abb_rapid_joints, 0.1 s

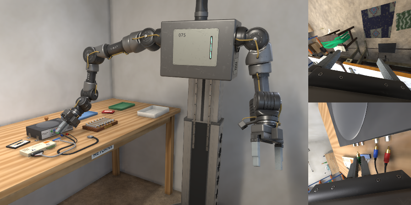R joints 16 80 -100 81 43 -16 5, 325 -705 44, 73 -25 -63, -64 6 -76, 10. L joints 1 12 0 125 20 -99 42, 467 364 154, 47 13 -87, -77 54 -33, 110. Torso joints 865. Base. Camera 1283 360 520, -87 -43 -22, -44 90 1
T_ROB_R: MoveAbsJ [15.9,80.2,-100.3,81.0,43.0,-16.2,4.8], vmax, fine, tool0;
T_ROB_R: g_MoveTo 9.6;
T_ROB_L: MoveAbsJ [0.6,11.7,0.5,125.4,20.3,-98.7,42.0], vmax, fine, tool0;
T_ROB_L: g_MoveTo 110.0;
Set_torso [864.7];
Set_base [0.0,0.0,0.0];

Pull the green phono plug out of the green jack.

T_ROB_R: MoveAbsJ [13.7,79.6,-101.1,81.8,46.3,-17.3,3.8], vmax, fine, tool0;
T_ROB_R: g_MoveTo 0.5;
T_ROB_L: MoveAbsJ [0.6,11.7,0.6,125.4,20.3,-98.7,41.9], vmax, fine, tool0;
